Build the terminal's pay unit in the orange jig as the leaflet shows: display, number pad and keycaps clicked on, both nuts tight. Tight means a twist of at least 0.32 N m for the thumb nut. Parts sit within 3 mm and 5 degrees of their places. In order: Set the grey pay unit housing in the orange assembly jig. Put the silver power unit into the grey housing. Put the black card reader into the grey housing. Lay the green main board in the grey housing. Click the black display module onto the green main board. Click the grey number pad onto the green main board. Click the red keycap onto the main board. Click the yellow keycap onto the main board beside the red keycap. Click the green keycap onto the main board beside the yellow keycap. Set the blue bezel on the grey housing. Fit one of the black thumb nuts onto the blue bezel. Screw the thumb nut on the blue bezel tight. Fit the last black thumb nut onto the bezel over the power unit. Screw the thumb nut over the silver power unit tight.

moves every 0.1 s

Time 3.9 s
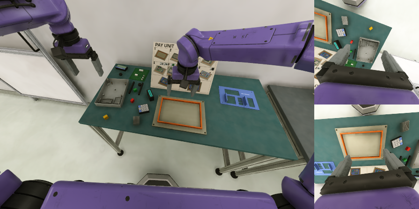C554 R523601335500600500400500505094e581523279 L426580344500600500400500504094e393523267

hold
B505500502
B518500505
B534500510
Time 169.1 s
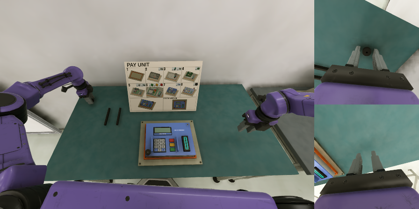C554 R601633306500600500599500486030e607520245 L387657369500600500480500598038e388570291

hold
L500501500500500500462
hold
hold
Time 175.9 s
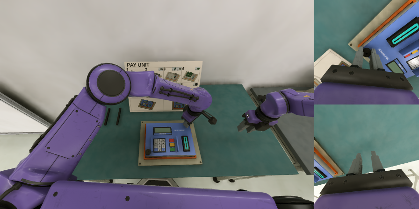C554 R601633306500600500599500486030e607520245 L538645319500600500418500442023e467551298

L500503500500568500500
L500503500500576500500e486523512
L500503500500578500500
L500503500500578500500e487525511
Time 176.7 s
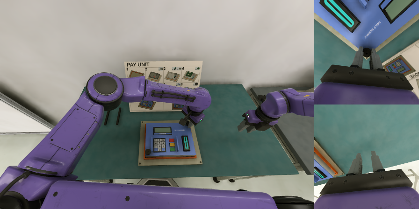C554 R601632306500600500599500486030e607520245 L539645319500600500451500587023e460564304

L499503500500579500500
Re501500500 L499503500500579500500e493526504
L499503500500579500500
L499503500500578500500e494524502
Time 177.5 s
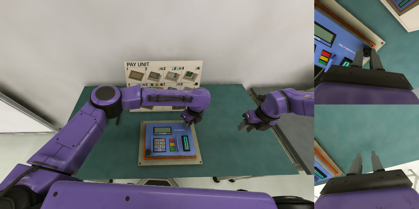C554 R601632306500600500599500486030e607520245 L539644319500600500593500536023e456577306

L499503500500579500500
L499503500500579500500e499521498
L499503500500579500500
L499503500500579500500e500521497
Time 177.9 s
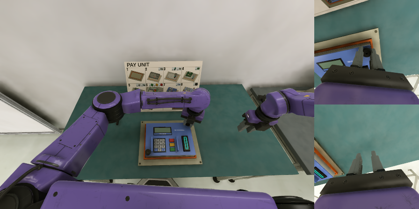C554 R601633306500600500599500486030e607520245 L538645319500600500588500453023e456584305

L499503500500579500500
L499503500500575500500e501520496
L499503500500555500500
hold
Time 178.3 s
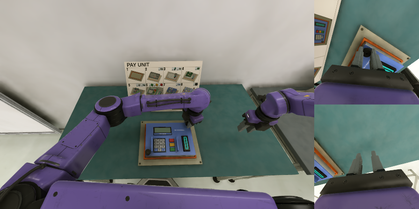C554 R601633306500600500599500486030e607520245 L538645319500600500533500406023e456589304

L499503500500513500500
hold
hold
hold
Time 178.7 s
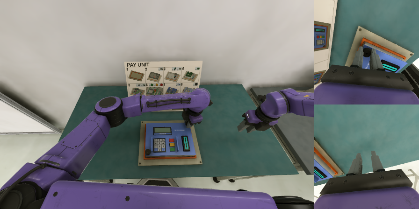C554 R601633306500600500599500486030e607520245 L538645319500600500527500404023e456590304

L499502500500477500510
L499502500500453500506e499492502
L500500500500434500500
L500499500500426500500e501485503
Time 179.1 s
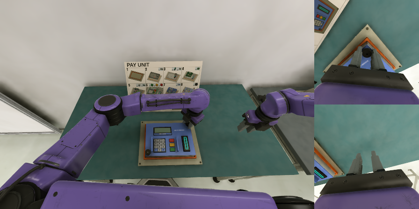C554 R601633306500600500599500486030e607520245 L538646319500600500568500427029e455588304

L500499500500424500500
L500499500500423500500e501485502
L500499500500424500500
L500500499500424500500e503484501
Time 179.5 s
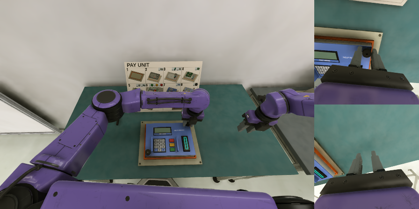C554 R601633306500600500599500486030e607521245 L538646319500600500600500503029e456583305

L500500500500424500500
L500500500500423500500e505483501
L500499500500423500500
L500499500500423500500e504481499
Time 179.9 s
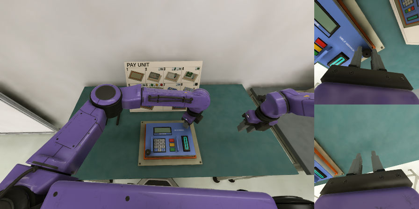C554 R601633306500600500599500486030e607520245 L538645319500600500564500577029e457576306

L500499500500424500500
L500500500500424500500e506481498
L500500500500424500500
L499500500500423500500e506481497
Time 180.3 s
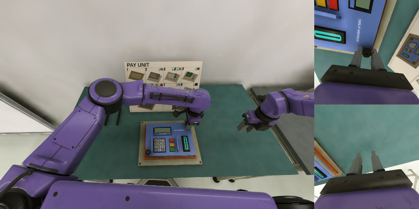C554 R601633306500600500599500486030e607520245 L538646319500600500486500599029e458570305

L499500500500423500500
L500499500500423500500e507478494
L500499500500424499500
L500499500500424499500e507478493
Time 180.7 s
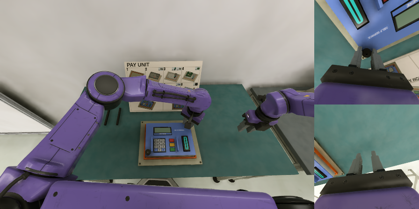C554 R601633306500600500599500486030e607520245 L538645319500600500416500555029e461562303

L500499500500424500500
L500499500499423500500e512481491
L500499500500423500500
L500500500500423500500e513480488
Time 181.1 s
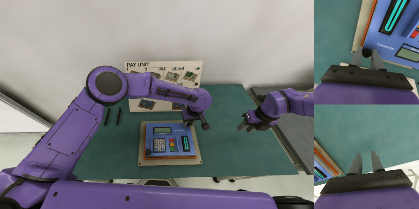C554 R601633306500600500599500486030e607520245 L538645319499600500404499473029e465555300

L499500500500424500500
L499500500500427500500e511483488
L499499500500447500500
L500499500500474500471
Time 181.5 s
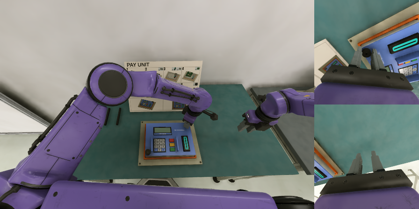C554 R601633306500600500599500486030e606520245 L538645319500600499446499416029e468550297

L500500500500512500500
L500500501500543500500
L500500500500564500500e487518513
L500500500500573499500
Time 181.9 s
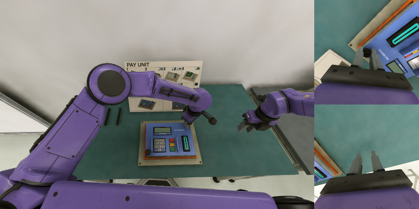C554 R601633306500600500599500486030e607520245 L538645319499600500416499446023e467551298

L500500500500576499500
L500500500500576500500e486523512
L500500500500576500500
L500500500500576500500
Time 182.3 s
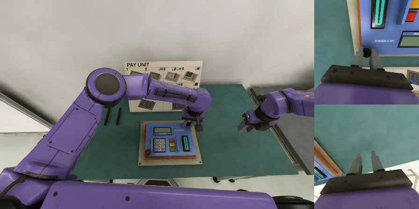C554 R601633306500600500599500486030e607520245 L538645319499600500404499526023e463558302

L500500500500577500500e489523508
L500500500499577500500
L500500500499577500500e490524506
L500500500499576500500
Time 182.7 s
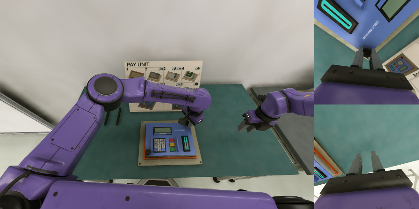C554 R601632306500600500599500486030e607520245 L538645319499600500456500590023e460565304

L500500500500576500500e492525505
Re500499501 L500500500500576500500
L500500500499577500500
L500500500499577500500
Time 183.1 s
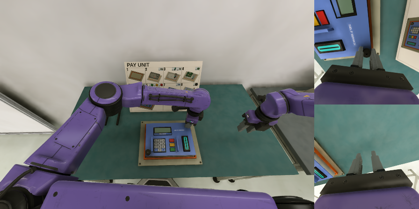C554 R601633306500600500599500486030e607520245 L538645319500600500538500592023e457573305

L500500499499577500500e495518500
L500500499499576500500
L500500499499576500500e496521499
L499500499499576500500
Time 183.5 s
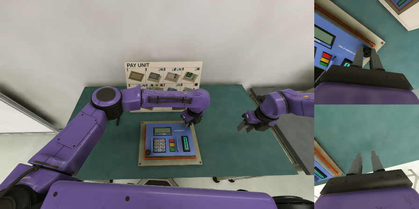C554 R601633306500600500599500486030e607520245 L538646319500600500594500533023e456579305

L499500499499577500500e498519499
L499500499500577500500e498520498
L499500499500577500500
L499500499500577501500e502517497
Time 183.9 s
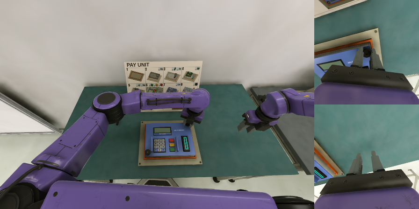C554 R601633306500600500599500486030e606520245 L538645319500600500587500451023e455585305

L499500500500577501500
L500500500500573501500e501516496
L499500500500553500500
L499500500500530500500
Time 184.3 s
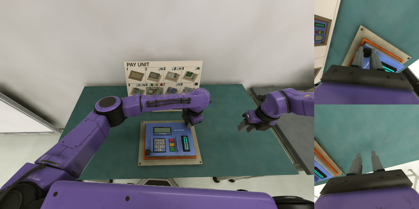C554 R601632306500600500599500486030e606520245 L538645319500600500532500405023e455589304

hold
hold
hold
hold
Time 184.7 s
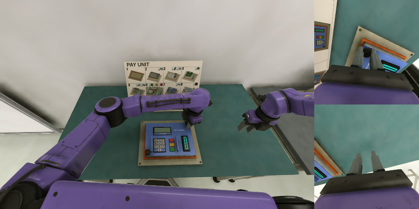C554 R601632306500600500599500486030e606520245 L538645319500600500527500404023e455590304

L500500500500477500510
L500500500500453500506e501490502
L500500500500433500500
L500499499500426500500e501485503
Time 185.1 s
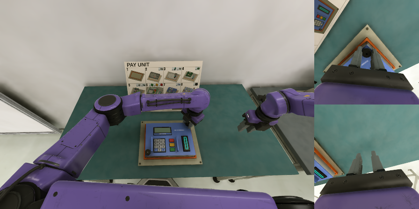C554 R601633306500600500599500486030e607520245 L538646319500600500569500427029e456588304

L500500499500424500500
L500500499500424500500e500486502
L500499500500424500500
L500499500500424500500e501485501
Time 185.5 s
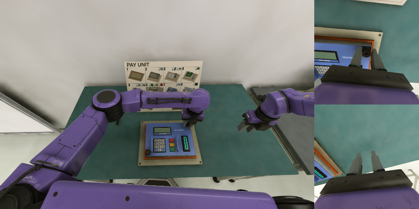C554 R601633306500600500599500486030e607520245 L538645319500600500600500502029e456582305

L500499501500423500500
L500500500500423500500e503482501
Re500500500 L500500500500423500500
L500500500500423500500e504481500
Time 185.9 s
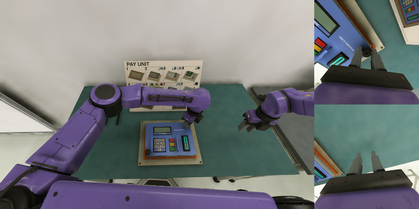C554 R601632306500600500599500486030e606520245 L538645319500600500564500577029e457576306

L499499500500423500500
L499500500499424500500e504481498
L499499500500424500500e506482498
L500499500500424500500
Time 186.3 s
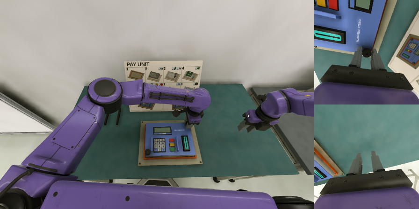C554 R601632306500600500599500486030e606520245 L538645319500600500485500599029e458569305

L500499500500423500500
L500500500500423500500e508479495
L500500500500423500500
L500499500500424500500e509480493
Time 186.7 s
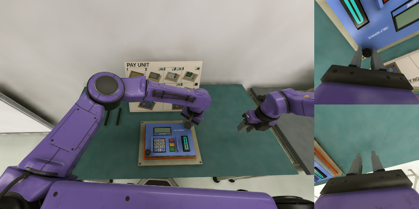C554 R601633306500600500599500486030e606520245 L538646319499600500416499554029e461563304

L500499500500424499500
L500499500500424499500e509478491
L500499500500423500500
L500500500500423500500e512481489
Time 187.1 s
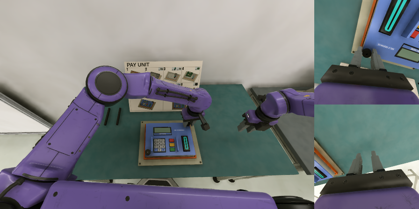C554 R601633306500600500599500486030e607520245 L538645319500600500404499473029e464556301

L500500500500423500500
L500500500500428500500
L499499500500447500500
L499499500500474500471e504494496
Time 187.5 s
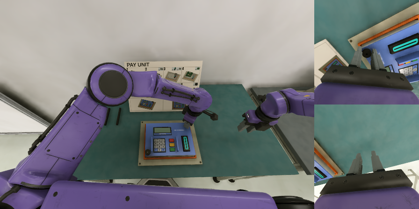C554 R601633306500600500599500486030e606520245 L538645319500600500446499416029e469550296

L500499500500512500500
L500500500500543500500e490513510
L500500500500564500500
L500500500500573500500e485521514
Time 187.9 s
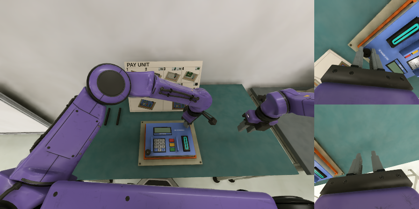C554 R601633306500600500599500486030e607520245 L538645319499600500416499446022e467552298

L500500500500576500500
L500500500499576500500e485523512
L500500500499576500500
L500500501499576500500e488526510
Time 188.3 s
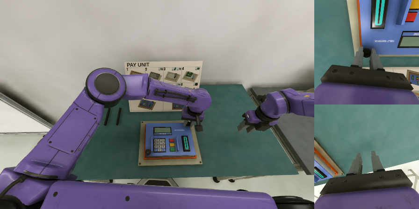C554 R601633306500600500599500486030e607520245 L538645319500600500404499527022e463558302

L500500500499577500500
L500500500499577500500e490524507
L500500500500577500500
L500500500500576500500e494524505
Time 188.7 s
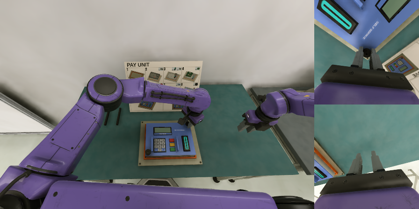C554 R601633306500600500599500486030e607520245 L538645319500600500456500590022e459566304

L500500500500576500500
L500500499500576500500e494524504
L500500499500577500500
L500500499500577500500e495522501
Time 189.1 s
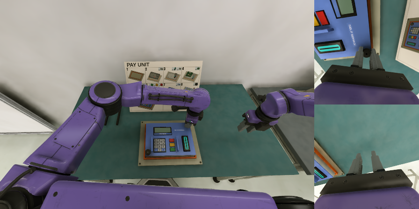C554 R601633306500600500599500486030e606520245 L538645319500600500538500593022e457573305

Re500500500 L500500499500577500500
L500500499500577500500
L500500499500576500500e497521499
L500500499500576500500
